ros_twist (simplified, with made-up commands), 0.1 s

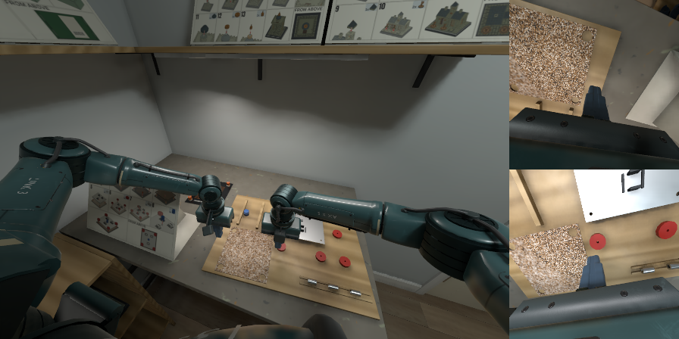R 437 61 65, 0 0 -100, 12 -99 0, 0. L 409 266 63, -1 -1 -100, -12 99 -1, 0. Base. Camera 112 29 592, 77 27 -58, 33 -94 0

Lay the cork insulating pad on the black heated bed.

right_twist: {linear: {x: -0.056, y: -0.005, z: -0.100}, angular: {x: 0.07, y: 0.02, z: -0.03}}
right_gripper: {position: 0.000}
left_twist: {linear: {x: -0.035, y: -0.016, z: -0.098}, angular: {x: -0.04, y: -0.03, z: -0.03}}
left_gripper: {position: 0.000}
cmd_vel: {linear: {x: 0.000, y: 0.000}, angular: {z: 0.00}}
